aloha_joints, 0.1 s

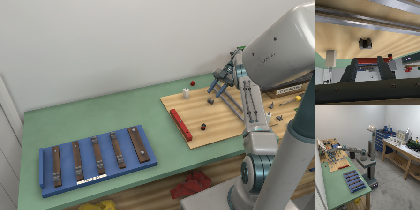R joints 26 69 -16 45 45 112 34, 607 -197 68, -24 76 -61, -95 -31 -1, 42. Torso joints 508. Camera -251 472 846, 72 -30 -63, -40 -92 -1
[0.445, 1.197, -0.277, 0.791, 0.788, 1.953, 0.596, 0.38, 0.508]

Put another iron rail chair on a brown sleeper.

[0.444, 1.200, -0.277, 0.793, 0.787, 1.946, 0.593, 0.38, 0.508]
